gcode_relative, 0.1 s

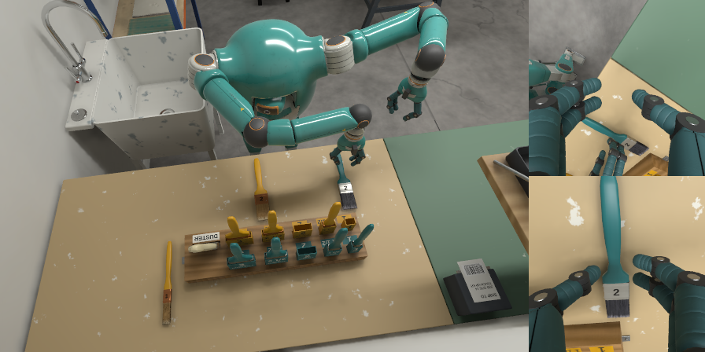R 383 224 75, 6 0 -100, 4 100 1, 35, tips 0 -27 145, 12 25 146, -12 25 147. L 278 425 178, -1 0 -100, 85 52 -1, 33, tips 0 26 145, 12 -25 147, -12 -25 147. Base. Camera 906 -91 1010, -48 2 -88, 12 99 -5

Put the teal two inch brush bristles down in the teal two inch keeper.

T1 G91 G1 X0.3 Y-0.5 Z-2.6 A0.0 B0.0 C0.0 S34.8
T2 G91 G1 X0.0 Y0.0 Z0.0 A0.0 B0.0 C0.0 S33.0
